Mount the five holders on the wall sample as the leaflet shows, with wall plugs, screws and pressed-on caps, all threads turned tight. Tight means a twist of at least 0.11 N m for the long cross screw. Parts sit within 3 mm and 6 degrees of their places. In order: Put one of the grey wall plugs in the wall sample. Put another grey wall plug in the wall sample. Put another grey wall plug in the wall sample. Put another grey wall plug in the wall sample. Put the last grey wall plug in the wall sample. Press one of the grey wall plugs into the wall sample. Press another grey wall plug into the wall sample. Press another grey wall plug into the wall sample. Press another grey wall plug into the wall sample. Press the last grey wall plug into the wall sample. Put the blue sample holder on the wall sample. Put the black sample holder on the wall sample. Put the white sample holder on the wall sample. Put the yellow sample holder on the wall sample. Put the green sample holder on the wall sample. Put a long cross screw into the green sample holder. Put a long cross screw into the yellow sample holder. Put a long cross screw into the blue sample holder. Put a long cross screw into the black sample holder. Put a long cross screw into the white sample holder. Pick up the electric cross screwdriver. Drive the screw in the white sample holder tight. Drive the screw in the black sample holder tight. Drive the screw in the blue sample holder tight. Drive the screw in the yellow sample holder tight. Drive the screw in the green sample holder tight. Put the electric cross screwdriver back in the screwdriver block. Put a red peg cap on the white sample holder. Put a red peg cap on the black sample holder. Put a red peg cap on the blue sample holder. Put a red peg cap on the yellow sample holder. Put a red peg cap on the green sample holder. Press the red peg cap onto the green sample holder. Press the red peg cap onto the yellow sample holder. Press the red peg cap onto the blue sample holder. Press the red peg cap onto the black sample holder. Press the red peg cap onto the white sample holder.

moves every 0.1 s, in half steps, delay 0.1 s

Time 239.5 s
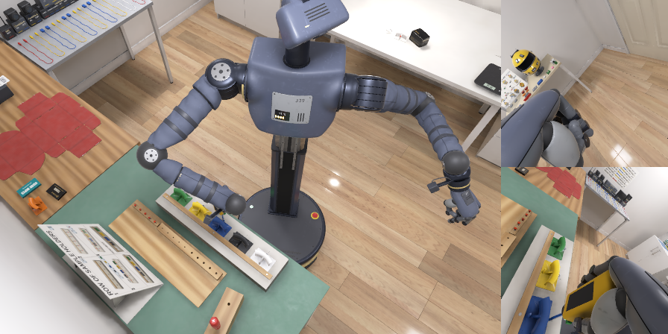C557 R458808404495600508442491581035t508518623i522566625m504569626r487569622l472587610e415725406 L656773368500600500448500585000t521456580i518453624m506456574r490460566l478462560e646743468

R494530502
R496530500
R496530500
hold
hold
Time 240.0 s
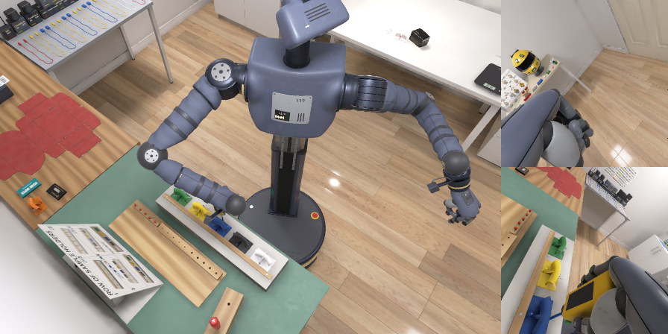C557 R458809404495600508442491581035t508518623i522566625m504569626r487568622l472587610e415725406 L656773368500600500448500585000t521456580i518453624m506456574r490460566l478462560e646743468

hold
hold
hold
hold
R500512502500476500500
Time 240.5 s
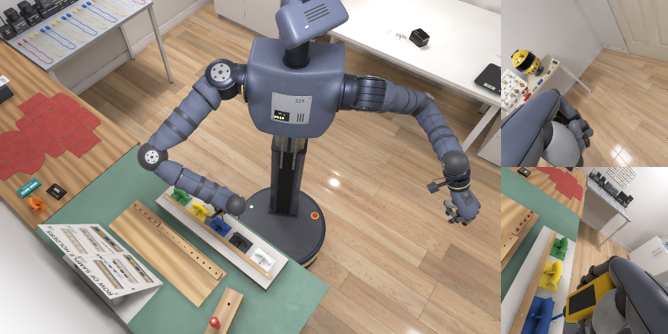C557 R458809404494600507441491580033t501518622i522564624m505570626r487569622l472587610e415725406 L656773368500600500448500585000t521456580i518453624m506456574r490460566l478462560e646743468

R500504498502448500500
R502500496502436500500
R502496496500432500500t513544484
R502494498500436500500
R502494498500442502500t506544484i498475490
